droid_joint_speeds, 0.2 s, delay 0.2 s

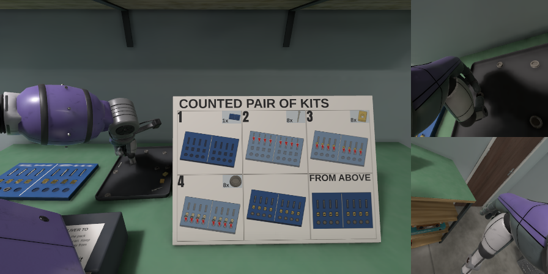R joints -52 63 134 130 106 -78 19, 332 -398 239, 18 0 -98, 98 0 18, 96, tips 15 -12 123, 21 106 124, 4 106 125, -13 107 122. L joints 73 104 -50 106 57 -73 95, 396 611 17, 2 3 -100, -20 -98 -3, 2, tips 18 -34 106, 19 -58 108, 7 -44 68, -10 -41 60. Torso joints 258. Base. Head 45 27. Camera 194 65 370, 63 63 -45, 71 -71 0

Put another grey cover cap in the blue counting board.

[0.00, 0.00, 0.00, 0.00, 0.00, 0.00, 0.00, 0.00, 0.000, 0.000, 0.000, 0.000, 0.000, 0.000, 0.000, 0.000, 0.000, 0.000, 0.000, 0.000, 0.00, 0.00, 0.00, 0.00, 0.00, 0.00, 0.00, 1.00, 0.000, 0.000, 0.000, 0.000, 0.000, 0.000, 0.000, 0.000, -0.005, 0.000, 0.000, 0.000, 0.000, 0.000, 0.000, 0.00, 0.00, 0.00]
